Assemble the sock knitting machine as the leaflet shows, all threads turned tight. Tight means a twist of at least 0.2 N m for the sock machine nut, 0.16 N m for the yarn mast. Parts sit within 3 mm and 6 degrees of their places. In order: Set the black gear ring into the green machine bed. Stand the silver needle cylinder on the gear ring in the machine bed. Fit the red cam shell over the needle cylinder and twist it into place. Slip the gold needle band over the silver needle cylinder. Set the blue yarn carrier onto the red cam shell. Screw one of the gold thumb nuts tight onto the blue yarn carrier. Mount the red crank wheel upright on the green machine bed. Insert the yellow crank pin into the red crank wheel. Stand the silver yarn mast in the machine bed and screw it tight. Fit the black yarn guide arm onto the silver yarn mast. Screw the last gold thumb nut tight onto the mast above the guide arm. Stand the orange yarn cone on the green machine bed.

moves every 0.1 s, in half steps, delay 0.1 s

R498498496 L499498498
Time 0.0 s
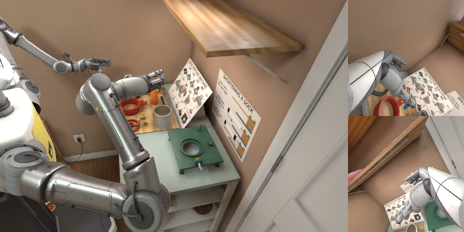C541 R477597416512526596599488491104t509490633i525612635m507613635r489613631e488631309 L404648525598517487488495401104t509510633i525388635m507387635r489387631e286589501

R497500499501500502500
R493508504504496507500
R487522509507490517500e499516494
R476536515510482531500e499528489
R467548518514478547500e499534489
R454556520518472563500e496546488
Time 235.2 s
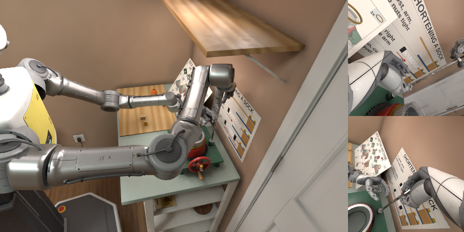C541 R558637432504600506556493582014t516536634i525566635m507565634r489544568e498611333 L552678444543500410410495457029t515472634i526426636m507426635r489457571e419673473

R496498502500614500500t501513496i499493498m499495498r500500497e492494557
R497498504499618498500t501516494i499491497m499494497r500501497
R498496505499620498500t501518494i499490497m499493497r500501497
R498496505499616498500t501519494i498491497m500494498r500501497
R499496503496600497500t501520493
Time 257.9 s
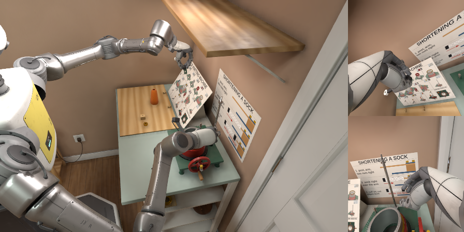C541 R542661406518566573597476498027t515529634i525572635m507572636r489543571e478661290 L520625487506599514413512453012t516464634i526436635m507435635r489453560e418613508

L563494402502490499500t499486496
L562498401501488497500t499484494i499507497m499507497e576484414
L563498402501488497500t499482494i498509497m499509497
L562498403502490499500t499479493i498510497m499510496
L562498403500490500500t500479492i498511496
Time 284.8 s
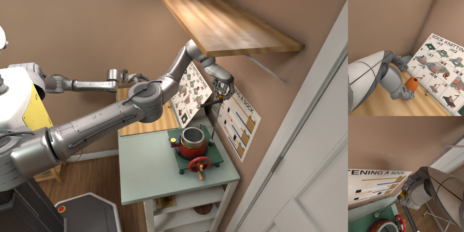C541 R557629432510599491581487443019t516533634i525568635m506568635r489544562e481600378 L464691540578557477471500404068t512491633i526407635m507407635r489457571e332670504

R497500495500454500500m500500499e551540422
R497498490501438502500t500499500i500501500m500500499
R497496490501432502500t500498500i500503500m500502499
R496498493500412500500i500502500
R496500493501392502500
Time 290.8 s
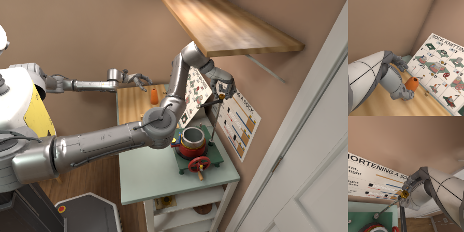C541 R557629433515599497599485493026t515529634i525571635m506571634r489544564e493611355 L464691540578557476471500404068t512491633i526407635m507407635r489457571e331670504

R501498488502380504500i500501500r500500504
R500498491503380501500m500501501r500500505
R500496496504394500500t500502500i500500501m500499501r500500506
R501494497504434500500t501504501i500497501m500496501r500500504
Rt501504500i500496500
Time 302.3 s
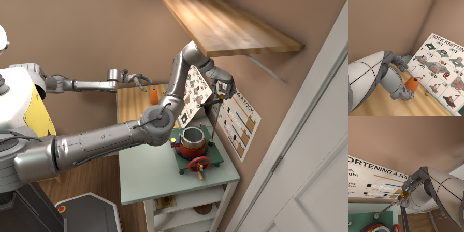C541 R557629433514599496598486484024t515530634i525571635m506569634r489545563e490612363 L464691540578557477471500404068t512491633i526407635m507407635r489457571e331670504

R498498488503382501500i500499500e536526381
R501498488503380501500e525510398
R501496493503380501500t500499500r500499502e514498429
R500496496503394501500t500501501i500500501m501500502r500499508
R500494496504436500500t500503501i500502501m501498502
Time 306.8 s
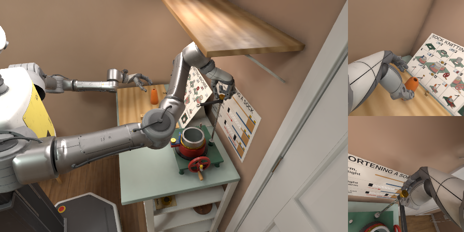C541 R557630432512599496596487474018t516532634i526567635m507566635r489544565e491613361 L464691540578557477471500404068t512491633i526407635m507407635r489457571e332670504

R500498500499562498500t501510498i499496499m500497499r500500498e429438613 Le504502500
R499496498499542498500t500504499i500499499m500499499r500499500
Rt500500499i500500499m500500499r500499502
R498500496499484498500t500499500i500501500
R497500495500456500500m500500499e551538427
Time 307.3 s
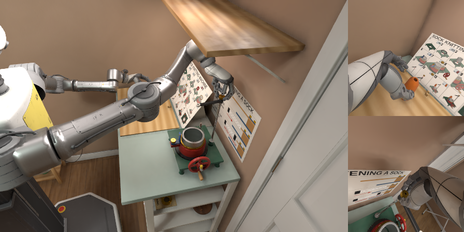C541 R558630433511599491580486442021t515531634i526568635m506569635r489543564e479603381 L464691540578557477471500404068t512491633i526407635m507407635r489457571e332671504

R497498490500440500500t500499500i500501500e555556416
R497498490500434500500t500498500i500503500m500502500
R496498493500416500500t500498500
R496498493501396502500t500498499
R499498489501382502500t500499500m500502500r500500502
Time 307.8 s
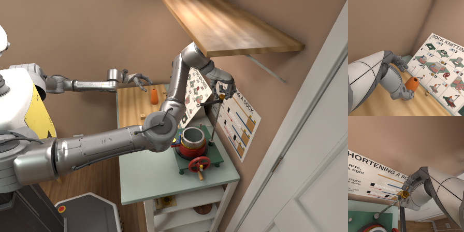C541 R557630433515599498599485499026t515529634i526571635m507571635r489543565e492614358 L464691540578557477471500404068t512491633i526407635m507407635r489457571e331671504

R501498488501380502500i500501500r500500503e525514398
R501498490502380504500t500501500r500500504e515498422
R501496493504388503500t500501500i500499500m500499500r500500505
R501496497505426502500t501505500i500496500m500496500
R499496498504468500500
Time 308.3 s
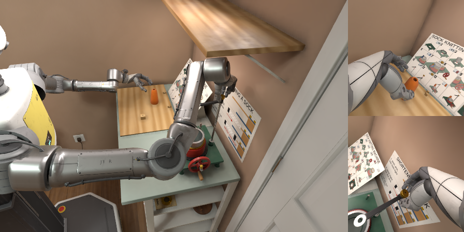C541 R557630431509599510555487583027t515529634i526571635m507572635r489543570e498616335 L464691540578558477471500404068t512491633i526407635m507407635r489457571e331671504

Ri500496500m500496500
Rt500504499i499499500m500499500
Rt501515496i499493498m500494498r500500497
R500498496t502525491i498489496m500490495
R500498496500508500500t502521493r500500497
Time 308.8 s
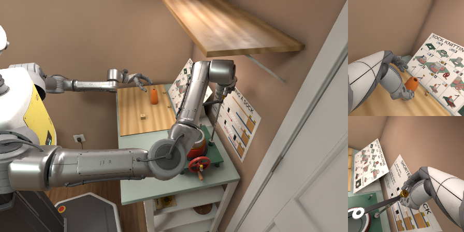C541 R557630432508599512550486586019t516533634i526568635m507568635r489543570e498616334 L464691540578558477471500404068t512491633i526407635m507407635r489457571e331671504

R497498499500546500500t501519494m500490496r500500497
R496498500500590500500t501516495i498490497m499492497r500500497
R496498502500614500500t501515496i499491498r500500497
R497498504499620498500t501515496i499492498m499493498r500501497
R497498504499620498500t501514496r500501497
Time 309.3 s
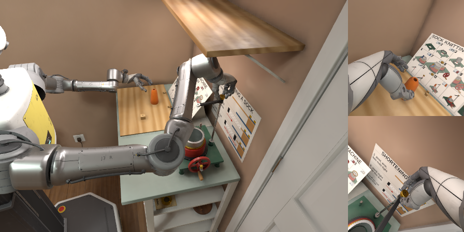C541 R557630432511599507585487550018t516533634i526568635m506568634r489543566e497617339 L464691540578558477471500404068t512491633i526407635m507407635r489457571e331671504

R499498503499616498500t501514496i498494498m500495498r500501497
R498498501499598498500t501513496m501496498r500501497e452460630
R498498501496578497500t500512497i499496499m501497499e448446610
R500500500497568499500t500512497r500501498e438440608
R499498498499556498500t500507498i500497499m500498499r500501500
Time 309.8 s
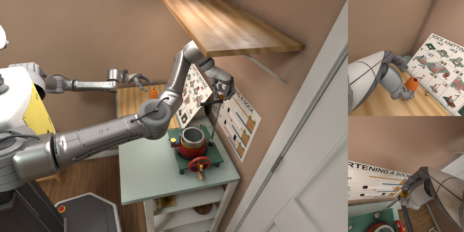C541 R557630432512599495592487463019t516532634i525567635m507567635r489545561e488609367 L464691540578557477471500404068t512491633i526407635m507407635r489457571e332670504

R499496498499534498500t500501500i500499500m500499500r500500501e443466576
R499498498497502499500t500499500i500501500m499500500r500499501
R497498495500470500500e538526448
R495500491501448502500i500501500m500500499e556554418 Le503498501
R496498488502440499500t500499500i500502500m500500499e550558416
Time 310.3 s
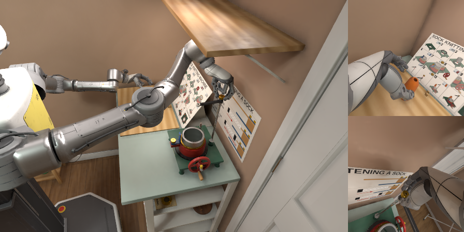C541 R558630433512599491584486448022t515531634i526568635m506569636r489545561e483604376 L464691540578557476471500404068t512491633i526407635m507407635r489457571e332671504

R496498493500428500500t500498500i500503500m500502500
R497500495501406502500t500498500m500502500
R498500492499388503500
R499500489501382502500i500501500m500501500r500499504e531522385
R500498491501380502500t500501500i500501500m501501500r500499506e520508407
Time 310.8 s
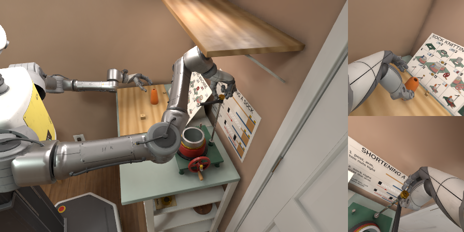C541 R557630432514599501598486517027t515528634i526571635m506571635r489545561e495616349 L464691540578557476471500404068t512491633i526407635m507407635r489457571e331670504

R501498493504380503500i500501500m501501500r500499506e512496434
R502496495505400502500t501504500i500497500m501498500r500500506
R500494496504444500500t501505500i500495500m500496500
Rr500500503
Rt500504499i499499500m499500500r500500501
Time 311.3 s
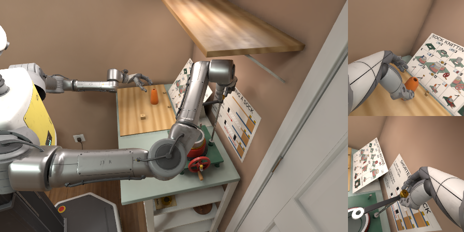C541 R557630432508599511550486586022t515531634i526569636m507569635r489544571e498616334 L464691540578558477471500404068t512491633i526407635m507407635r489457571e331671504

R498498496501522502500t501509498i499497499m500498499r500500498
R496500497501564502500t501514496i499495498m500496498r500500497
R496500500500600500500t501513496i499494498m500495498r500500497
R496498505499616498500t501513496i499492498m500494498r500500497
R498498505499620498500t501513496r500500497
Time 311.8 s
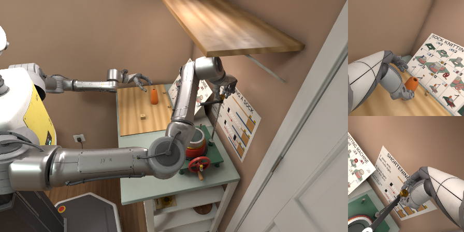C541 R557630431511599507584487552019t516534634i526569635m507568634r489544568e498617337 L464691540578558477471500404068t512491633i526407635m507407635r489457571e331671504

R500498504499620498500t501513497r500500497
R499496503499610498500t501514496r500501497
R499498503496590497500t501515496i499495498m500497499r500501497
R499500503496574497500t501514496r500501497e443448614
R498500501497566499500t501512497i499497499m500498499e428438616
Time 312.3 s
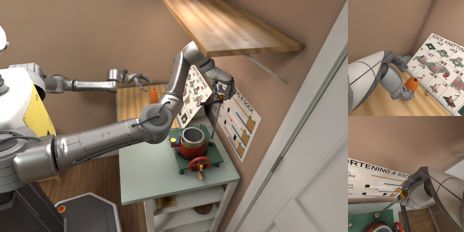C541 R557630432512599495593487465019t516532634i526567635m507567634r489545563e489612365 L464691540578557477471500404068t512491633i526407635m507407635r489457571e332671504

R499496498499548498500t500505499i500498500m500499500r500500499
Rt500499500i500499500r500500502
R501498497499488498500i500499500m500500499
R499500494500460500500t500499500i500501500m500500499
R497500490500444500500t500499500m500500499
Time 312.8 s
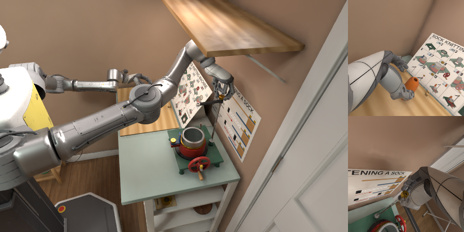C541 R558630433512599491584486447022t515530634i526567635m507569635r489545564e480604379 L464691540578557476471500404068t512491633i526407635m507407635r489457571e332670504

R494498489500436500500t500498500i500503500m500501500
R494498494501420502500t500498500i500503500m500502500
R496500493501398502500
R500500491501384502500i500502500r500499502
R501500488501380502500m500501501r500499504
